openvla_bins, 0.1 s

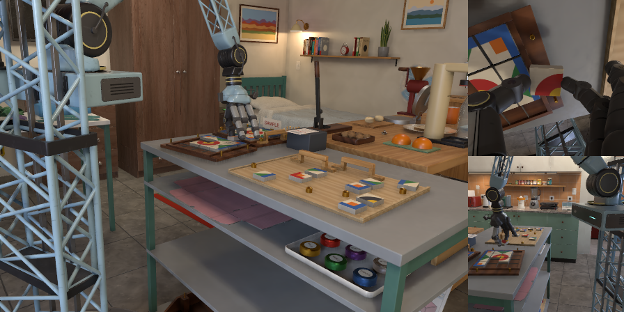R 9 -83 1435, 5 99 12, 47 8 -88, 45, tips 0 -35 175, 30 95 177, 0 33 178, -30 103 174. Camera 373, 3 -97 -26

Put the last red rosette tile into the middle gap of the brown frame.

114 125 142 127 117 124 50 128 128 128 128 128 128 128 128 128 128 128 128
